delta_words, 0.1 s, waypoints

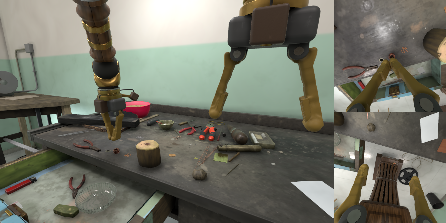R 124 61 227, 0 100 0, 87 0 -49, 100. L -168 201 506, 2 100 3, 83 0 -55, 0. Camera 260, 0 24 97, 100 1 0

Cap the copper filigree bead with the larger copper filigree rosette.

R left 1 away 1 tipaway 0 L away 2 ccw 3 close 1
